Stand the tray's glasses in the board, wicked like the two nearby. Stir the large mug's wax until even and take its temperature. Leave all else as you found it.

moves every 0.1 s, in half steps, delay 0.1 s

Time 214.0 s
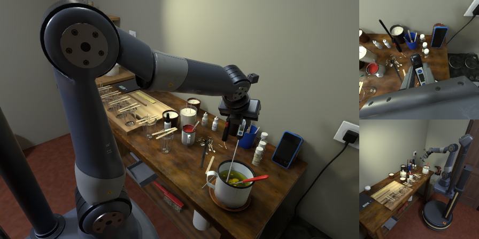C532 R557592394541579546585484451023e463515329

R425536499479466504500
R425534499479468504500
R422536499479468504500
R424534498480468506500
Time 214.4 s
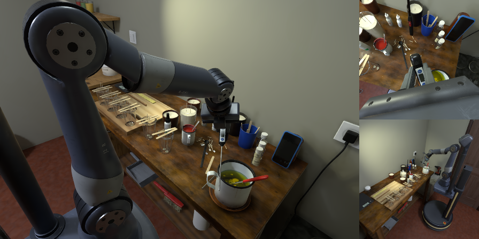C532 R541600394528587541595480476023e459515327

R427534498478468507500
R427534498477468506500
R426534497479468504500
R426536497479468504500
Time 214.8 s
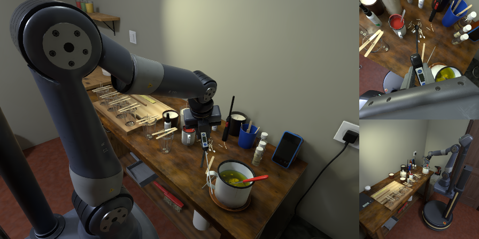C532 R522608394515594530598482505023e457515325

R434542498480468506500
R442552500480468506500
R453570502479468504500
R468582507479468504500
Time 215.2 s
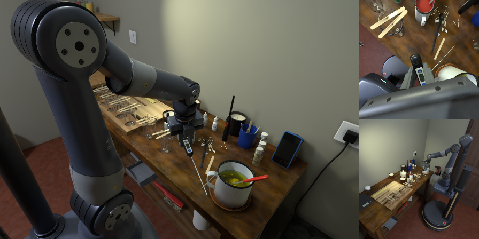C532 R507618394506598517594489532023e459515327

R484596508480470506500
R494602509482472505500
R497588507488480503500
R499562503494490502500
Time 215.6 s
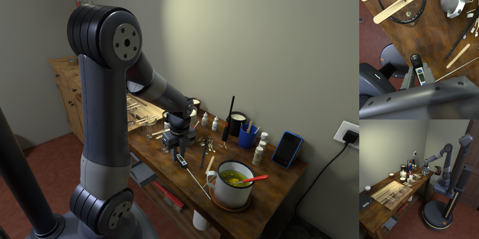C532 R503638395500600503585499553023e471518345

R500532500497496499500
R500508500
R499500498
hold
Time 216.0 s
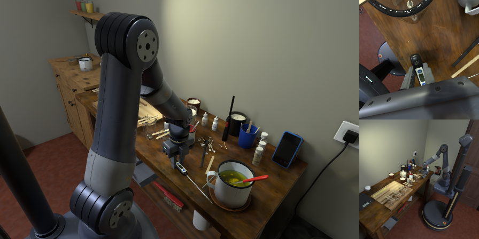C532 R502647396500600499582501558023e475520352

hold
hold
hold
hold
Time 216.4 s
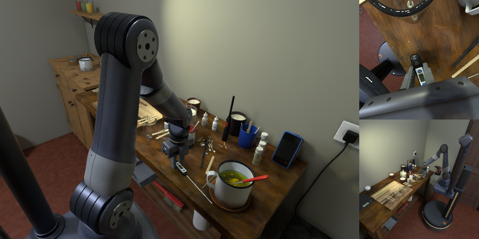C532 R502647396500600499582501557023e475520352

R502512499501500497500
R501526497499500496500
R499526498499500496500
R499520498
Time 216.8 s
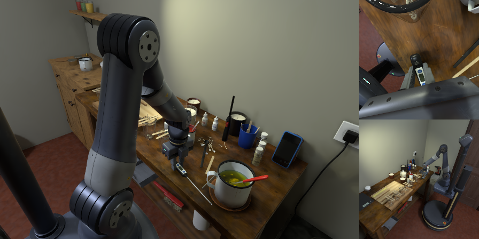C532 R502649396501600499582499557023e476521354

R499512498
R502506499499500498522
hold
hold
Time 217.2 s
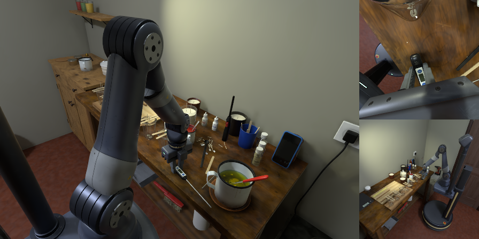C532 R502653396503600499582498557028e477522357

R499500498
hold
hold
hold
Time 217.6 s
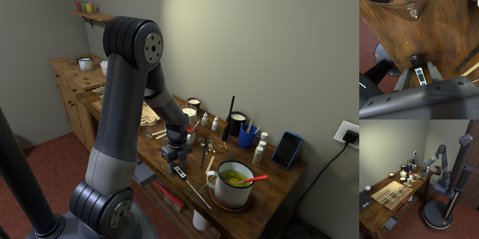C532 R502653396503600499582498557045e477522357

R501468497
R505436497
R517412496
R528400496
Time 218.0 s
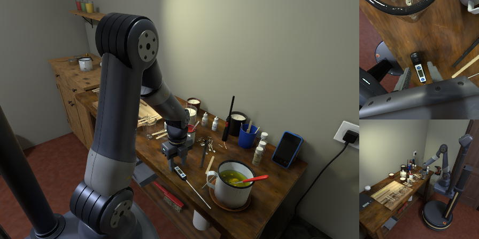C532 R503646396503600499582498557045e474520352

R537398495
R544402490501498502500
R555410482502496503500
R566420473506494506500
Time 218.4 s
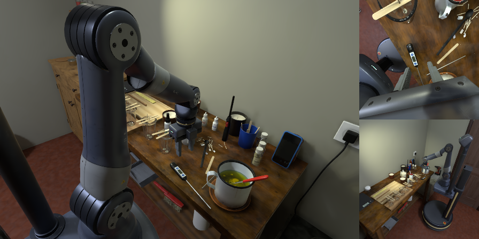C532 R510625395503600499582498558045e468516339

R577440461508492509500
R582460450509490511490
R588476444511488512500
R587486442513486513500
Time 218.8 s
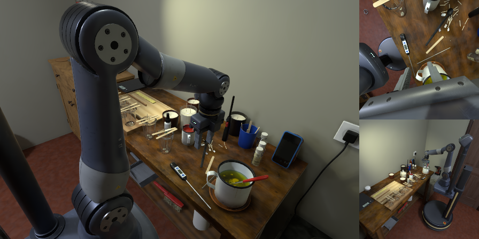C532 R526611387496600505578500562041e469516335

R586490441513486513500
R586492438513486513500
R586492438512484514500
R584492439512484514500
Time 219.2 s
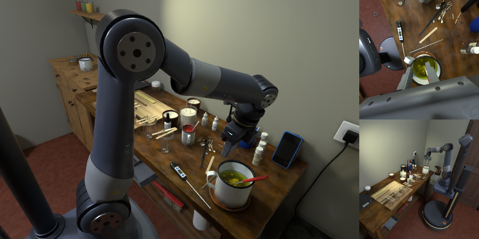C532 R545608374485598515571501570035e482518336

R583492440513486513500
R583496440513488513500
R563506451508492509500
R542516462502496503500
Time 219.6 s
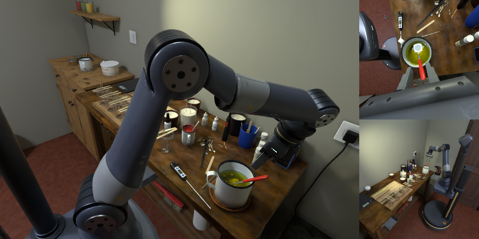C532 R564607361472593522563500577035e501526334

R520512480500498500500
hold
R497498499500500500500
hold
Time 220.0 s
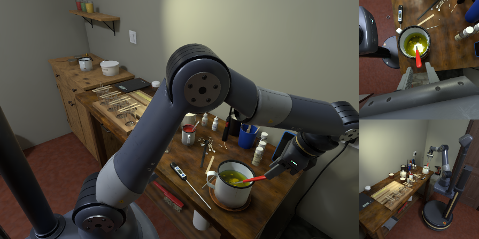C532 R570609356470593523561500579035e507529332

hold
hold
hold
hold
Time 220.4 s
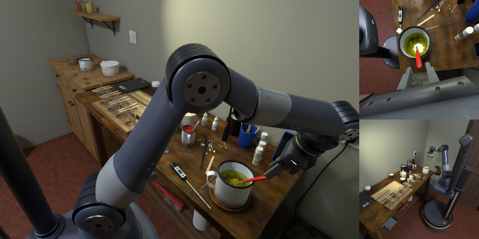C532 R570609356470593523562501579035e507529332

hold
hold
hold
hold
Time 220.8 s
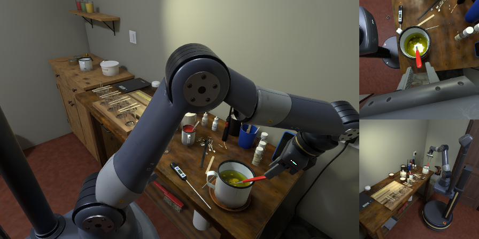C532 R570609356470593523562501579035e507529332

R492520506500498500500
R483542511
R482548512
R486540507
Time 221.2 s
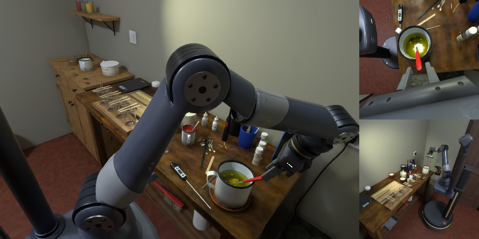C532 R568614358470593523561501579035e507529333

R489528505
R493516504
R497508502
R497504502
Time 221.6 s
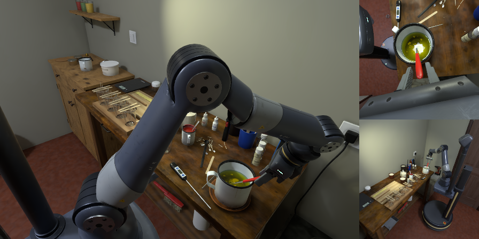C532 R566620359470593523561501579035e508530334

hold
hold
R499500498500500500473
hold
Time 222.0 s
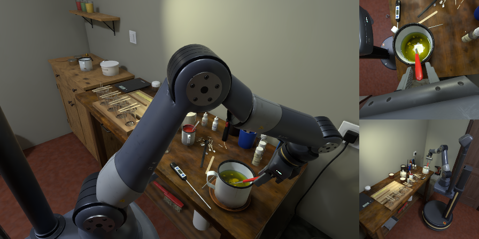C532 R565621360470593523561501579035e508530334

hold
hold
hold
hold
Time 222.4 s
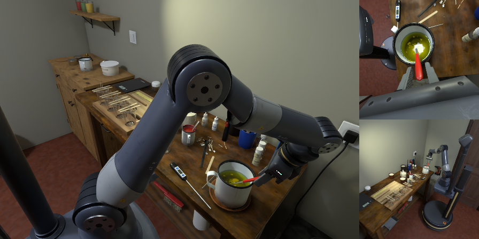C532 R566621359470593523561501579029e508530334

hold
hold
hold
hold
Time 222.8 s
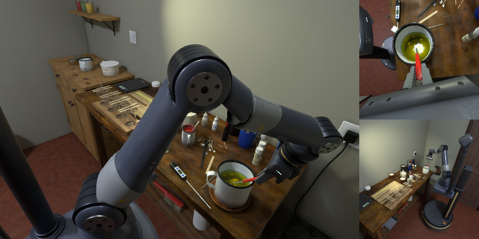C532 R566621359470593523561501579016e508530334

R493488504494500492500
R487478509490500485500
R477470515483498478500
R472466519478500474500
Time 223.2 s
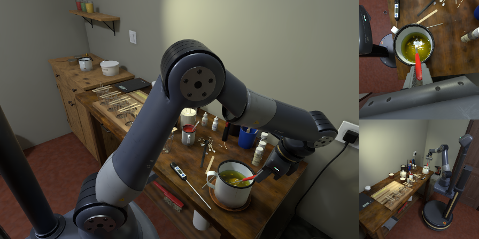C532 R564619360475595519561500579016e503527334

R468466524478500471500
R468470524478500471500
R467476522477500472500
R466478525478500471500
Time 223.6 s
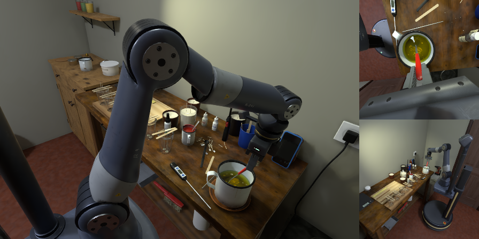C532 R559613365492600505561500580016e488520336

R464484526480500473500
R464488519480500473500
R461492488481500474500
R466494456484500479500
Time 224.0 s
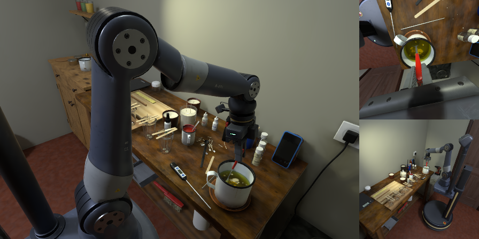C532 R551609370514598488561501579016e475517337

R513496451489500488500
R565498471
R578502520
R555500564
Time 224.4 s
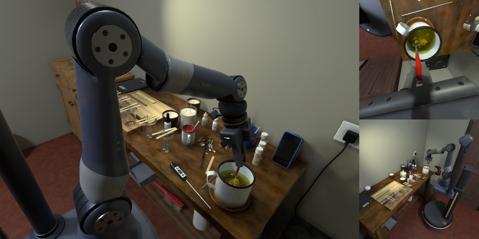C532 R553608363526594479561501580016e472516335

R498500580
R447500564
R419498515
R422498465
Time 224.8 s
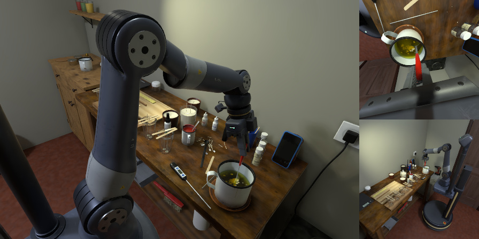C532 R554608377527594478561501580016e478518341

R463498426
R514500416
R560500446
R583500491
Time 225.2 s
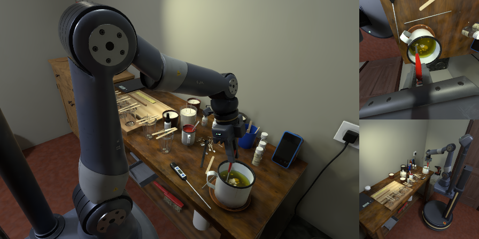C532 R547608365526594479560501580016e469516333

R568500544
R529500579
R470498575
R429498545502500499500
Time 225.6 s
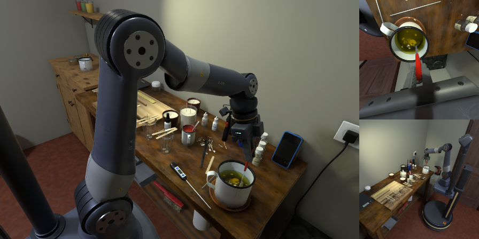C532 R559608372526594478561501579016e480518340

R418498489
R439500440
R489500418
R539500426
